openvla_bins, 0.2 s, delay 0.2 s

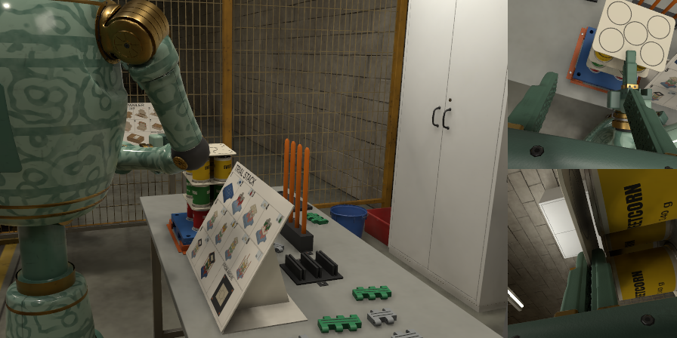R -192 -55 1461, 85 -11 51, -1 97 24, 2. L -326 -249 1451, 50 76 41, 39 22 -89, 66. Base. Camera 563, 1 -97 -23

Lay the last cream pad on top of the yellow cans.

128 131 128 128 128 128 1 128 128 128 128 128 128 154 128 128 128
